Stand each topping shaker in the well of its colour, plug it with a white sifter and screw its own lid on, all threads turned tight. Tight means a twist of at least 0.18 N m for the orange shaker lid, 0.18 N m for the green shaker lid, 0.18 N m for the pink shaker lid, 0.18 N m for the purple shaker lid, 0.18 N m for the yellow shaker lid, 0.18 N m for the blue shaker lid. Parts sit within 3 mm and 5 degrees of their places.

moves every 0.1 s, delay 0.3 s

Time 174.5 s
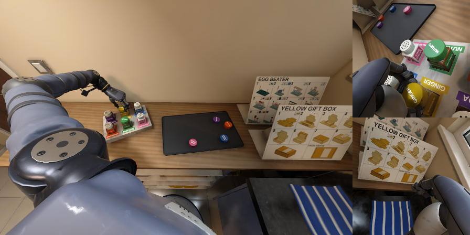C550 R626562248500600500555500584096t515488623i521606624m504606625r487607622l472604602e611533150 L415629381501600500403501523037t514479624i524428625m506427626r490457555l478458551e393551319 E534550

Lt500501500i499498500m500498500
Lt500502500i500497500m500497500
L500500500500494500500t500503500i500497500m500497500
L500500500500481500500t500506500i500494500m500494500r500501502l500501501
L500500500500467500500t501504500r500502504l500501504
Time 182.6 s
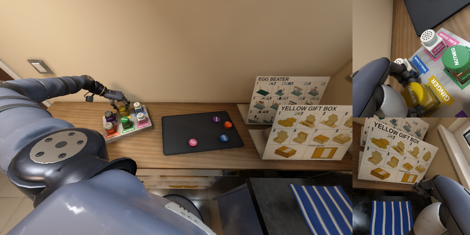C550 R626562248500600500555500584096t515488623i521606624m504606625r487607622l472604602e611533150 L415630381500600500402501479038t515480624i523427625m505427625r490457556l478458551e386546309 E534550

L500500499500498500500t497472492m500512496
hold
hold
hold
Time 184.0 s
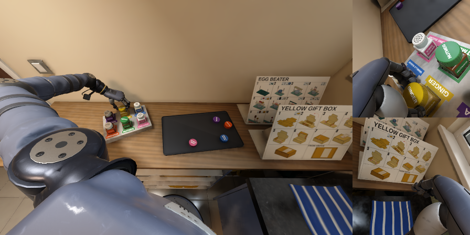C550 R626562248500600500555500584096t515488623i521606624m504606625r487607622l472604602e611533150 L415629381501600501400501494043t517483624i524424625m505425625r490457556l478458551e388548313 E534550

Ll500501503
Lt499500500r500500504l500500502
Lr500500502
L500498500500499500500r500500502l501500502
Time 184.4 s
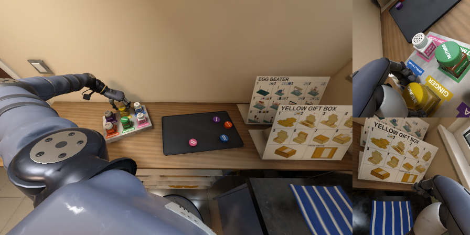C550 R626562248500600500555500584096t515488623i521606624m504606625r487607622l472604602e611534150 L415629381501600501400501494054t516488625i524419625m506419625r490459560l478460555e388548313 E534550

L501488500500497500500r500500502
L505478498500493500500l500500502
L516472492500488500500r500500501
L528471486500484500500
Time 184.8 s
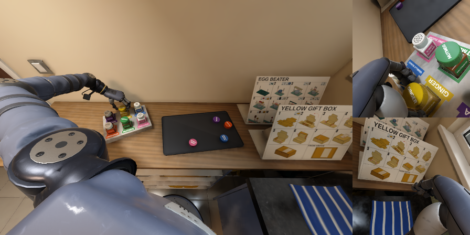C550 R626562248500600500555500584096t515488623i521606624m504606625r487607622l472604602e611534150 L415629381501600500400501494054t515488625i524419625m506419625r490460565l478460557e388548313 E534550

L542481479500482500500
L552495475500481500500
L555506475499482500500l501501501
L554511475499483500500
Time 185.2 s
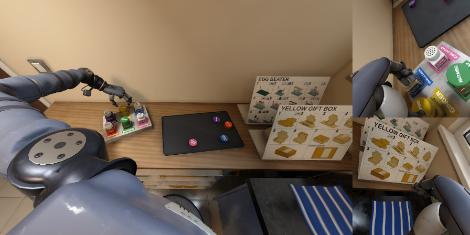C550 R626561248500600500555500584096t515488623i521606624m504606625r487607622l472604602e611534150 L421618378500600501403501477054t515488625i524419625m506419625r490460566l478460559e383544303 E534550

L548511478500485499500
L541509481500487499500
L536508482500488499500
L536508482500488499500
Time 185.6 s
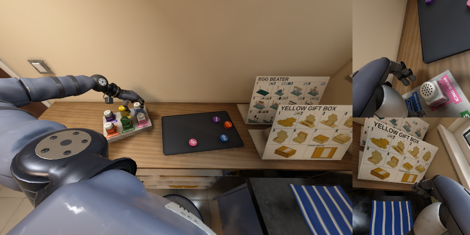C550 R626562248500600500555500584096t515488623i521606624m504606625r487607622l472604602e611534150 L444619368499600500413499452054t515488625i524419625m506419625r490460566l479461560e381539299 E534550

L538509483500488500500e506519517
L539509483500487500500e510523522
L543509482500485500500
L550513477500483500500
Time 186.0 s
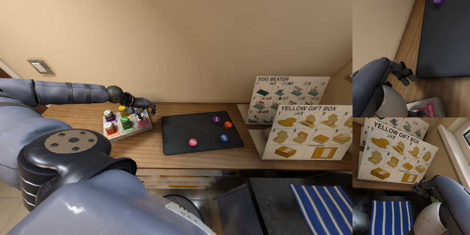C550 R626562248500600500555500584096t515488623i521606624m504606625r487607622l472604602e611534150 L461623359500600500423500436054t515488625i524419625m506419625r490460566l479461560e383539304 E534550

L557513475501482500500
L559513474501481500500e558542552
L559513474500481500500e570544548
L558513474500481500500e579544539
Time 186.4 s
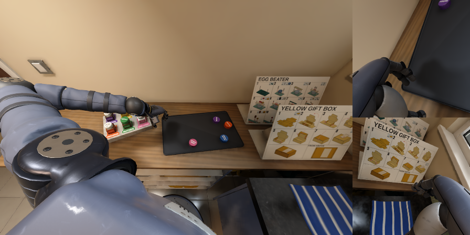C550 R626561248500600500555500584096t515488623i521606624m504606625r487607622l472604602e611534150 L481628350500600500438499421054t515488625i524419625m506419625r490460566l479461560e392551318 E534550

L554514474500481500500
L547514477500481500500
L536513482500483500500
L523513488500486500500
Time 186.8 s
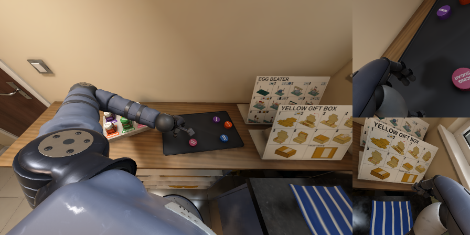C550 R626561248500600500555500584096t515488623i521606624m504606625r487607622l472604602e611533150 L507634339500600500463500407054t515488625i524419625m506419625r490460566l479461560e421569338 E534550

L512510493500491500500
L504504497
hold
L500500500500500500500
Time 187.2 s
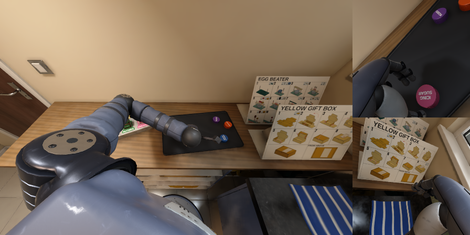C550 R626562248500600500555500584096t515488623i521606624m504606625r487607622l472604602e610533150 L523640331500600500488500401054t515488625i524419625m506419625r490460566l479461560e446584340 E534550

L500500500
L501503501e501498501
L501508503e501499501
L501512503
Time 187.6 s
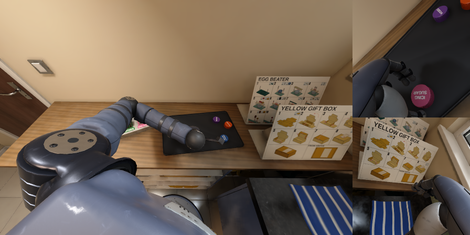C550 R626562248500600500555500584096t515488623i521606624m504606625r487607622l472604602e611533150 L525641330500600500491500400054t515488625i524419625m506419625r490460566l479461560e450586339 E534550

L500513501
L500512500
L500509500
L500506500
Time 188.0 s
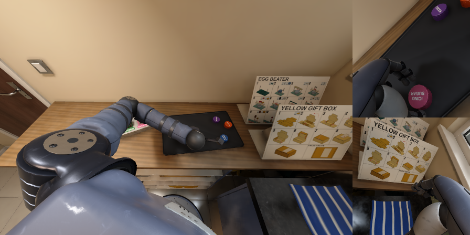C550 R626561248500600500555500584096t515488623i521606624m504606625r487607622l472604602e611534150 L525644331500600500491500400054t515488625i524419625m506419625r490460566l479461560e450586340 E534550

hold
hold
hold
Lt500495500i500505500m500505500
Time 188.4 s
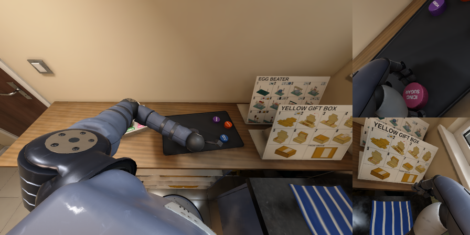C550 R626561248500600500555500584096t515488623i521606624m504606625r487607622l472604602e611534150 L525648331500600500491500400054t515488625i524419625m506419625r490460566l479461560e450588339 E534550

hold
Lt500495500i500505500m500505500
Lt500496500i500505500m500505500
Lt500496500i500505500m500505500
Lt500496500i500505500m500505500
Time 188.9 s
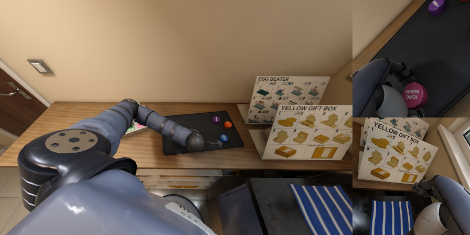C550 R626561248500600500555500584096t515488623i521606624m504606625r487607622l472604602e611534150 L525648331500600500491500400046t515484625i524423625m506423625r490460566l479461560e450588338 E534550

Lt500499500i500501500m500501500
Lt501488498i499505499m500505499r500500498l500499499
Lt502477495i499510498m500509497r500500497l500500497
Lt502470491i498514496m499514495l501500497
L498495501500498500500t502472492r500500497l501500497
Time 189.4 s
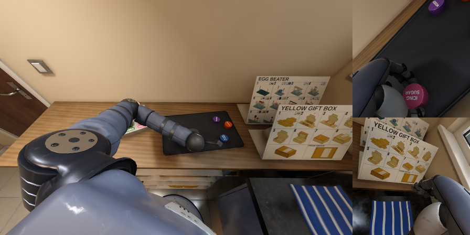C550 R626561248500600500555500584096t515488623i521606624m504606625r487607622l472604602e611534150 L525648331500600500491500400041t515483625i524427626m506427626r490460566l479461560e450588338 E534550

L494487502500494500500t502471492i498516496m499515495r500500497l501499497
L486481506500488500500m500515495r500500497
L474479512500480500500r500500497l500500498e488493502
L463480517500476500500r500500497l500500498e479491501
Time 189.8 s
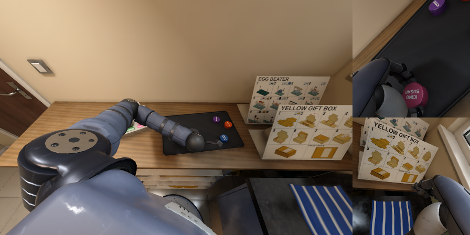C550 R626561248500600500555500584096t515488623i521606624m504606625r487607622l472604602e611534150 L525647331500600500492500400037t515480624i524427625m506428625r490460563l479461557e449588339 E534550

L455481521500475500500e469488500
L449483523500475501500
L447485524500475501500r500499498l500499499
L447486525500474500500
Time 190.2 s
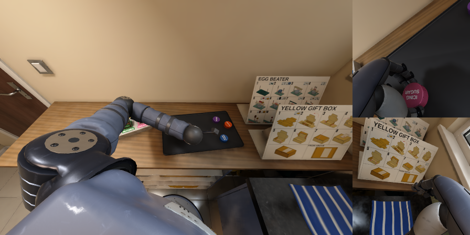C550 R626562248500600500555500584096t515488623i521606624m504606625r487607622l472604602e610534150 L514639336500600500519500402037t515480624i524428625m506428625r490460559l479460554e443585339 E534550

L447485524500474500500e461479492
L447485524500475501500r499499499l500499499e463477491
L448486525500475501500e466476490
L448486524500475500500
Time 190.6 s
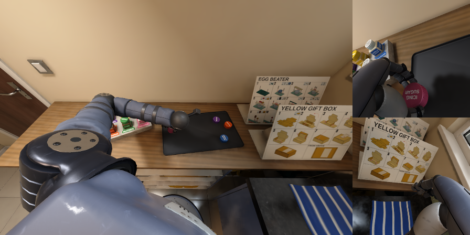C550 R626562248500600500555500584096t515488623i521606624m504606625r487607622l472604602e611533150 L491632347501600500555500417037t515480624i524428625m506428625r490459557l479459552e426579337 E534550

L449486524500475500500r500498499
L453488522500475501500
L459489519500475501500
L468492515500477500500
